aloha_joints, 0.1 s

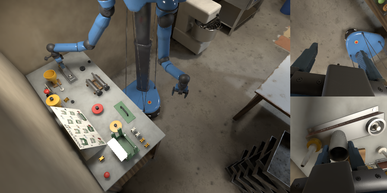R joints 67 28 68 0 -96 153, 289 -695 128, 0 0 -100, 64 77 0, 43. L joints 40 2 113 0 -115 -40, 351 441 174, 0 0 -100, 0 -100 0, 94. Torso joints 833. Base. Camera 1135 342 1380, -50 -12 -86, -26 97 1
[0.694, 0.034, 1.978, 0.000, -2.011, -0.694, 1.00, 1.161, 0.489, 1.190, 0.000, -1.677, 2.671, 0.46, 0.833, 0.000, 0.000, 0.000]

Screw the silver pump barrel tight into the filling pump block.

[0.695, 0.033, 1.979, 0.001, -2.011, -0.694, 1.00, 1.162, 0.489, 1.194, 0.000, -1.682, 2.932, 0.35, 0.833, 0.000, 0.000, 0.000]
